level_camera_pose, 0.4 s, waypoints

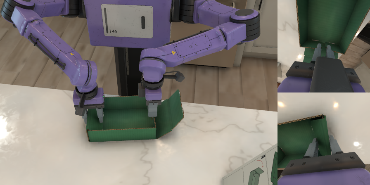R -176 888 772, 3 100 0, -100 3 -4, 40. L 25 861 780, -1 100 -1, -5 1 100, 20. Base. Camera 928, -2 71 71, 100 2 0
R456722443503600500400503496040 L506715445499600499495501600020 B500500500

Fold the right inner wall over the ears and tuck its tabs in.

R454725442479598500402479496043 L507718445500600500496500600022
